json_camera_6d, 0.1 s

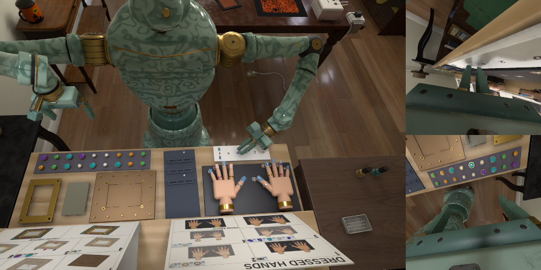R -422 -63 746, -4 46 89, -100 3 -7, 110. L 163 64 966, -72 62 29, 51 77 -38, 12. Base. Camera 1682, 5 -47 -88
{"right": {"position": [-0.422, -0.063, 0.746], "rotation": [0.061, 0.889, -0.453, -0.997, 0.034, -0.068], "gripper": 0.110}, "left": {"position": [0.163, 0.064, 0.966], "rotation": [0.462, 0.125, 0.878, 0.512, 0.771, -0.379], "gripper": 0.012}, "base": [0.000, 0.000, 0.000]}

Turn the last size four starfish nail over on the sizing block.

{"right": {"position": [-0.423, -0.063, 0.746], "rotation": [0.061, 0.889, -0.453, -0.997, 0.034, -0.067], "gripper": 0.110}, "left": {"position": [0.163, 0.064, 0.969], "rotation": [0.462, 0.125, 0.878, 0.512, 0.771, -0.379], "gripper": 0.010}, "base": [0.000, 0.000, 0.000]}
